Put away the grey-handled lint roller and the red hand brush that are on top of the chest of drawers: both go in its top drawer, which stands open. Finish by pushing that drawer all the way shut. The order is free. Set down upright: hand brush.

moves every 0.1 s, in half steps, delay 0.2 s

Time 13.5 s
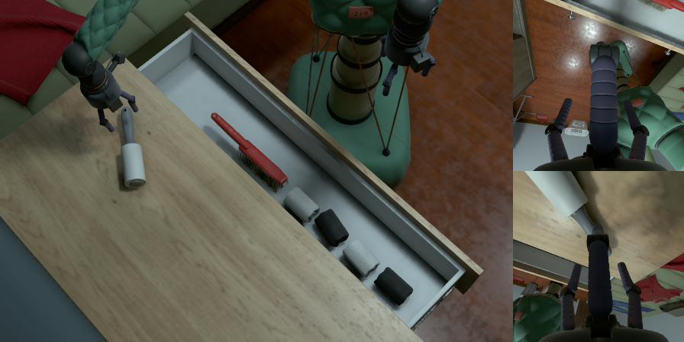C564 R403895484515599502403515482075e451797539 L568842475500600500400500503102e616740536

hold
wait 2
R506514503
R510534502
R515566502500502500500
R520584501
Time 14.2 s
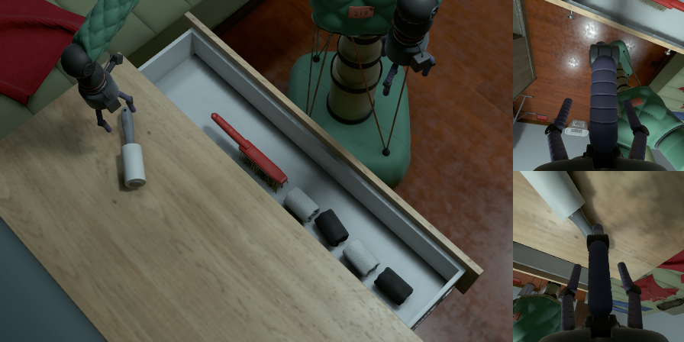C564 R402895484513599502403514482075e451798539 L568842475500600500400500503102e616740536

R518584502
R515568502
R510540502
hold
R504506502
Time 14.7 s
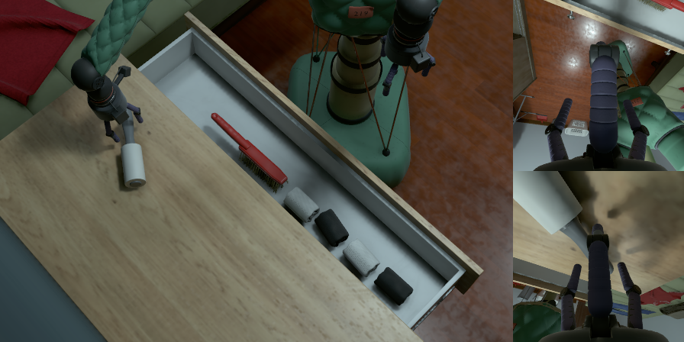C564 R404908484514599502403514482075e451807537 L568842475500600500400500503102e616740536

R503498503500500500460
R503498503500500500460
R503496503500500500460
hold
hold
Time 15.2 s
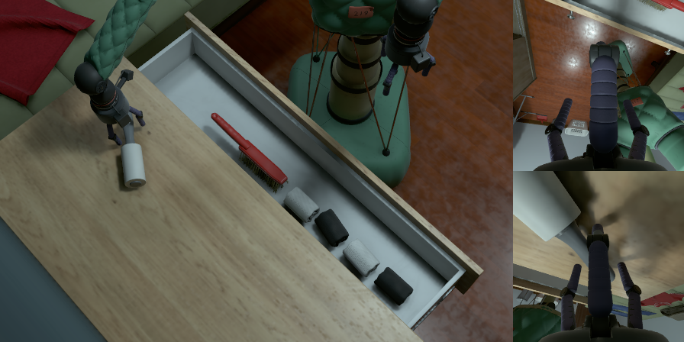C564 R405912484514599502403514482075e451809537 L568842475500600500400500503102e616740536

R503494503500500500460
R503494503500500500460
hold
R501492501
R501480501
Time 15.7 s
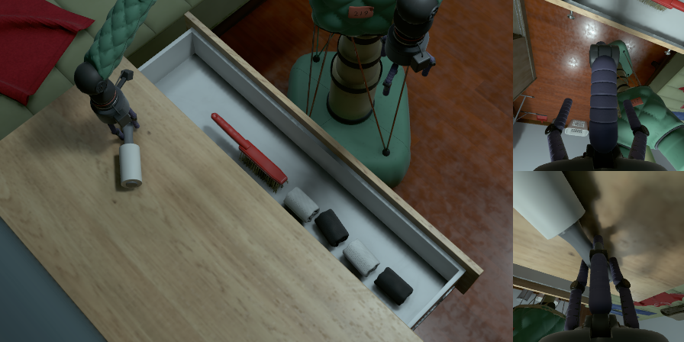C564 R405912484514599502403514482041e451809537 L568842475500600500400500503102e616740536

R501464501
R501450501
R501446501
R503458503
hold
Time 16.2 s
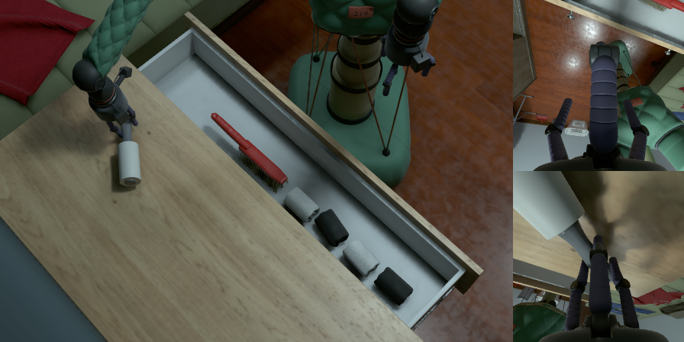C564 R405908484514599503403514483040e451806537 L568842475500600500400500503102e616740536

hold
hold
hold
hold
R515492514497496500500 L498512504498496504496
R531490529497492500500 L494532505497492511484
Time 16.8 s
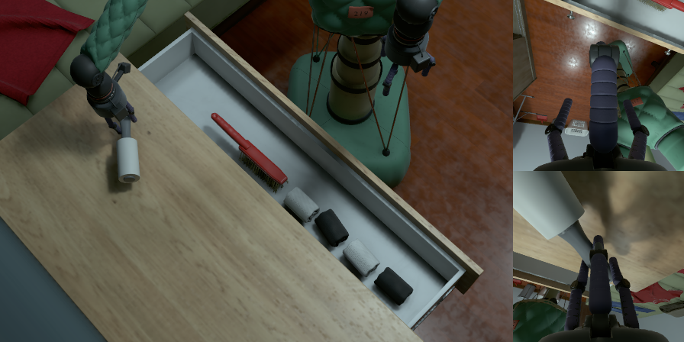C564 R405904484514599503403514482040e451803538 L568842475500600500400500503102e616740536

R559486554499484501500 L487566509493484519500
R585484577500478500500 L479596513491476529473
R605484596500470500500 L474618516488470535500
R616486605500464500500 L471630515487466539480
R620490610499460499500 L468634515486464542500
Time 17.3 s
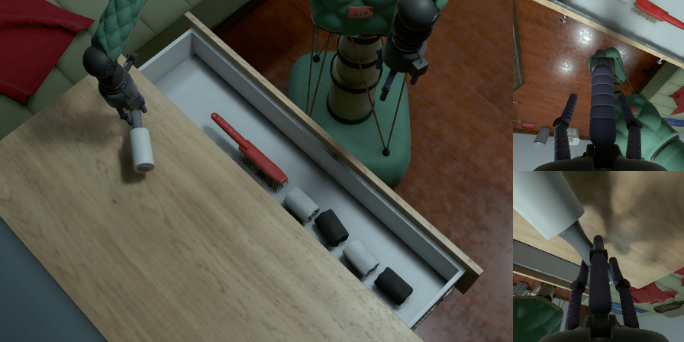C564 R413903491513599503404513474040e452792542 L565852476490599497401490495076e617741535

R620492610500458497500 L468636515485464543484
R620498610501458499500 L468636515485464543500
R620506610501458499500 L468634515485464543483
R618524607500456500500 L470630514485464543500
R609544601500456500500 L472626514486464542484
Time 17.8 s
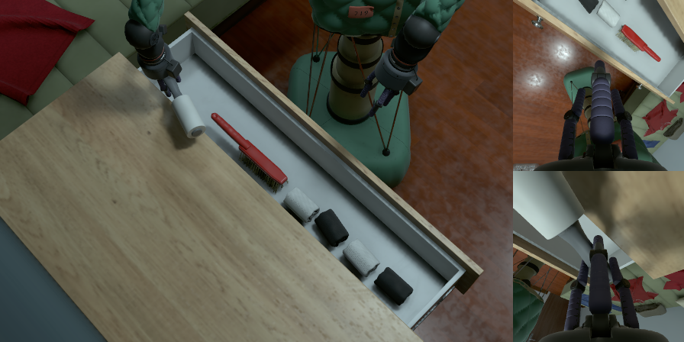C564 R435902512512599506414513451040e457773552 L558878478467593483410464475050e618751527

R593574586499468499500 L474620513486464542500
R574602568 L474614513486466542484
R550628544500492497500 L475606511485464543500
R530642524 L477600510485464543486
R515648511 L480592510485464543500
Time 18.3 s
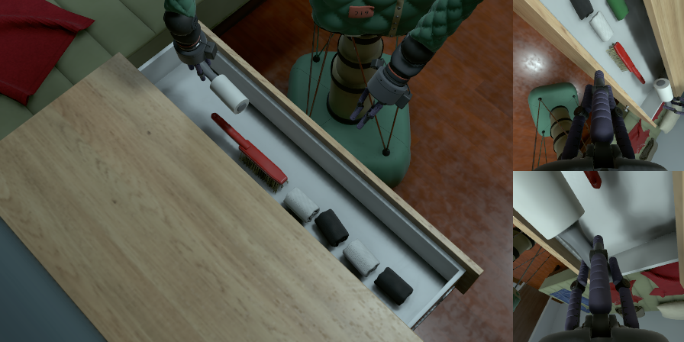C564 R453915529510599509427513433040e460772556 L553902480450580466431440461016e616770513

R507646505 L482588510485466540492
R506632503 L481596512487472533500
R503612503 L481606515492480524500
R504582502 L482600513495486515500
R501554501 L487582512495492510500
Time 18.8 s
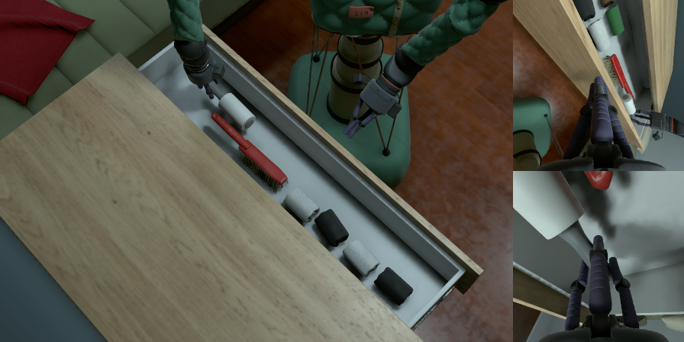C564 R455940530511599510428515432040e454796550 L549919481441563450456423455002e614798504

R501528501 L493552507
R501512501499500501500
hold
hold
hold
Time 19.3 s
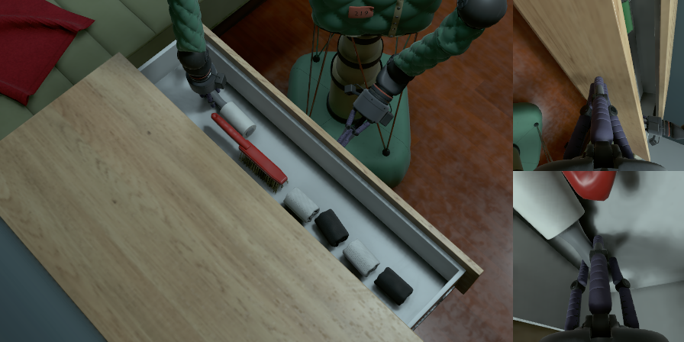C564 R455952530510599509428514432040e454807549 L546934482440557444464418455002e612817503

hold
hold
hold
L503496503
L503494503
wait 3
R501498501500500500517
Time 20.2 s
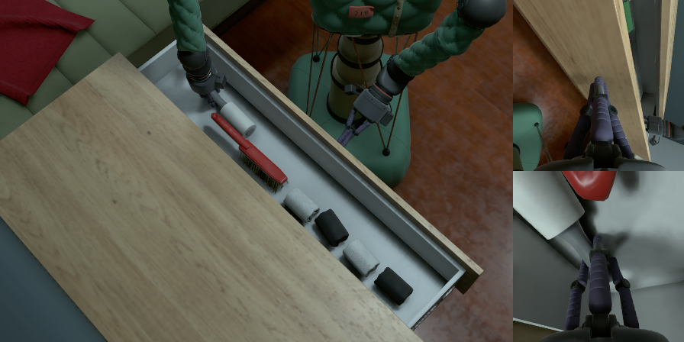C564 R455952530510599509428514432040e453807549 L546934482440557444464418455002e612818503

hold
hold
hold
hold
hold
R501494501
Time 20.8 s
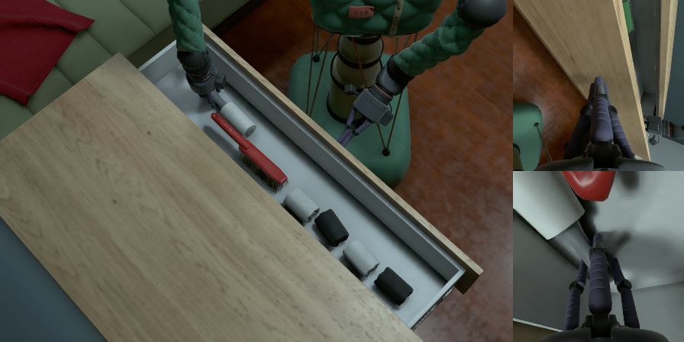C564 R455952530511599509428514432052e453808549 L546934482440557444464418455002e612818503

R500484500
R500468500
R499436499
R500408500
R500384500
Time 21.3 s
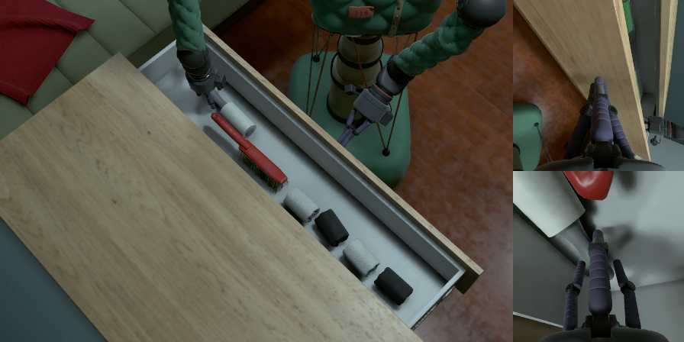C564 R455951530510599509428514432058e453806549 L546934482440557444464418455002e612818503

R501370501
R501364501
R501360501
R503364503
R503372503
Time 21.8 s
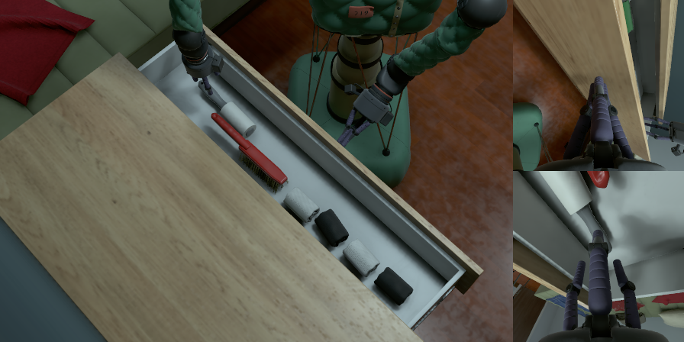C564 R455928530510599509428513432058e456787552 L546934482440557444464418455002e612818503

R504396502
R504422502
R504452502
R501474501
hold
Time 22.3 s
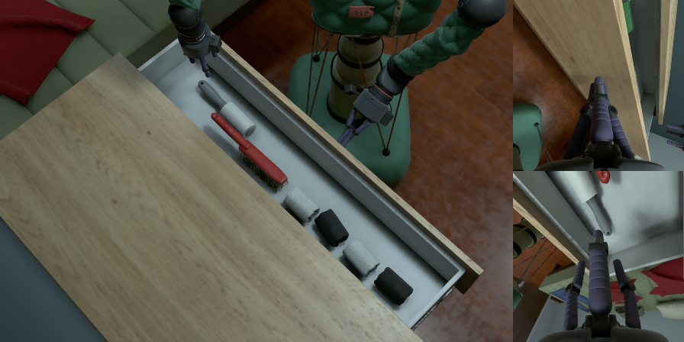C564 R455908530510599509428513432058e461768558 L546934482440557444464418455002e612818503

hold
hold
hold
L495496494
L485498486
L480498481
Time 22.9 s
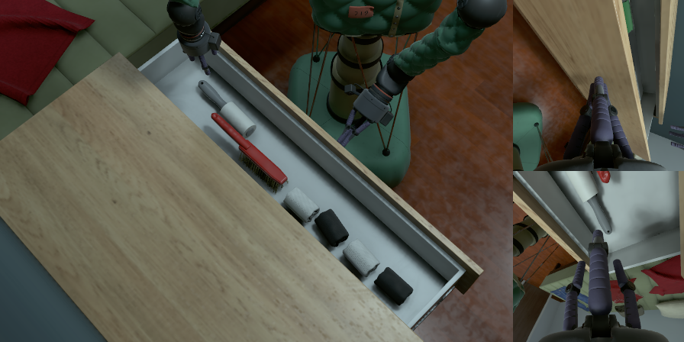C564 R455906530510599509428514432058e462766559 L546934482440557444464418455002e612818503

L478498479
L478498479
L477496478
L461496463
L445496448
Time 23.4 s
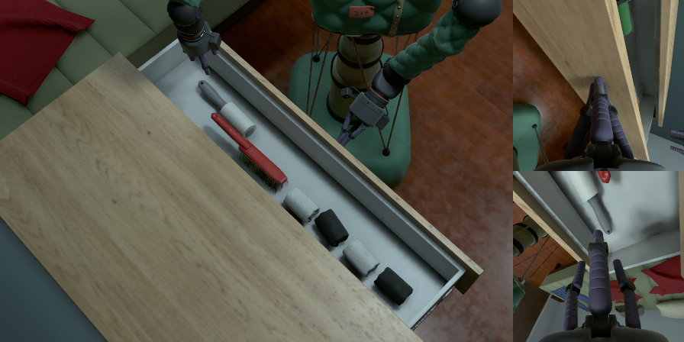C564 R455906530510599509428514432058e462766559 L543934480440558444464419454002e609817503

L428496433499500501500
R500500500 L418498421
L410496415
L407496412
R501496501 L404494409
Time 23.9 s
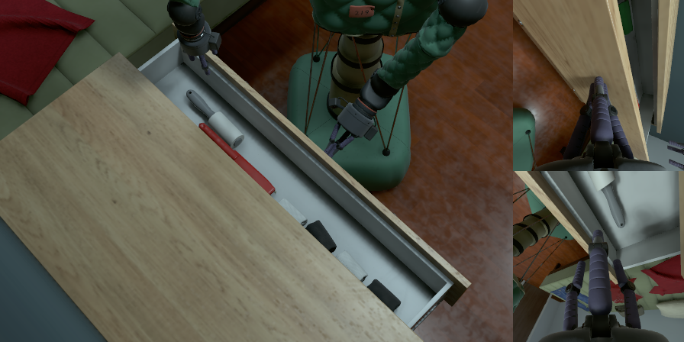C564 R455906530510599509428514432058e462766558 L533934471440558445464419454002e601817503

L403494407
L403492407
L404492409
L407492412
L412490418
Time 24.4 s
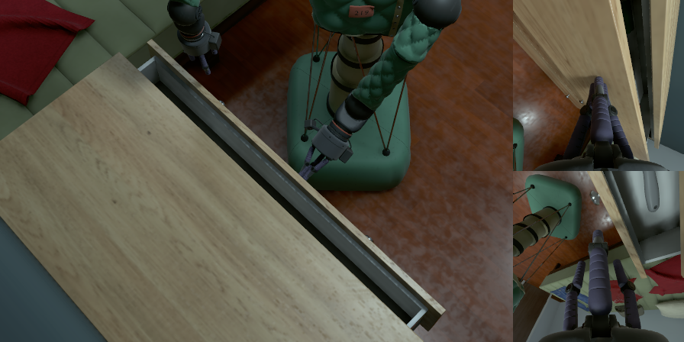C564 R455906530510599509428514432058e462766558 L516935455440558445464419454002e588820504

L423490427
L435488437
R501498501 L450488451
L462488461
L470488470
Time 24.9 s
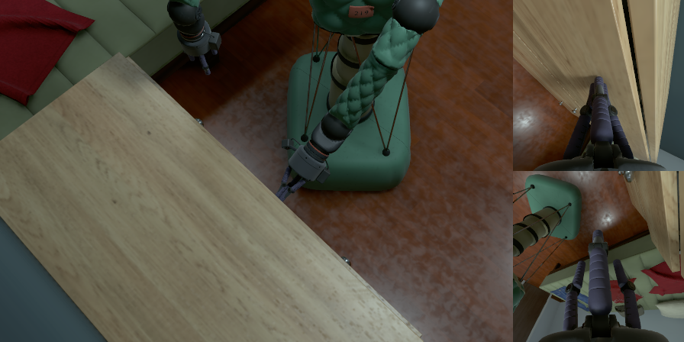C564 R455906530510599509428514432058e462766559 L502935441440559445464419454002e578827507

L474488475
L479488476
L481488479
L485488484
L488488487497500503510
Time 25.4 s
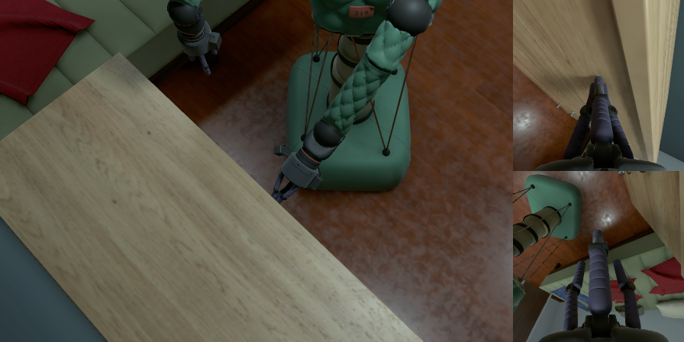C564 R455906530510599509428514432058e462766559 L498935437440559445464419454002e575831508

L497484494496500501507
L512478508496500501540
L537470532496498501540
L562462554499498501540
L570468563500500500540
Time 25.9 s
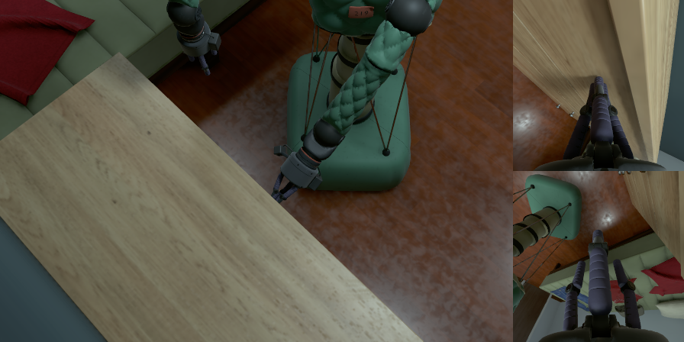C564 R454906530511599509428514432058e462766559 L498934438440558445464419455005e575831508

L561474556500500500540
L539484535500500500540
L520492519500500500531
hold
hold
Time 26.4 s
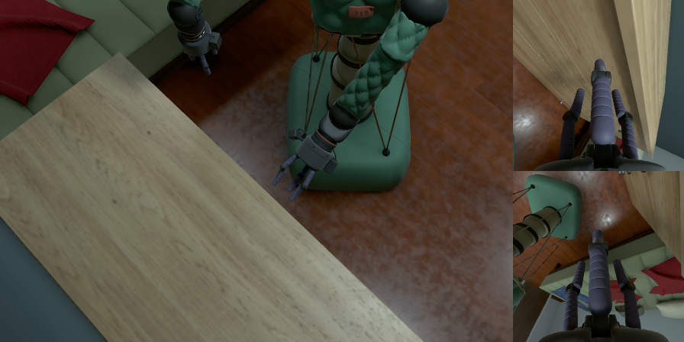C564 R455906530510599509428514432058e462766559 L508929447440557444464418455064e582819506

hold
hold
L503496503
hold
hold
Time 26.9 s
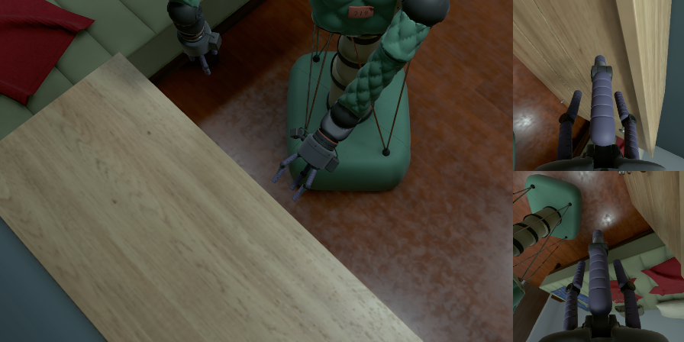C564 R455906530510599509428514432058e462766559 L509929447440557444464418455067e582818506

hold
hold
hold
hold
hold
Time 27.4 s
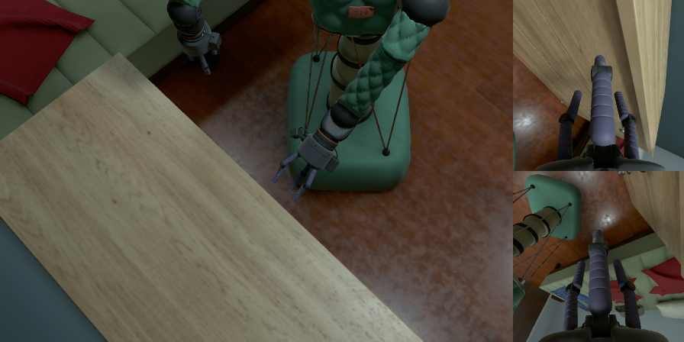C564 R455906530510599509428514432058e462766559 L509929447440557444464418455067e582818506

done
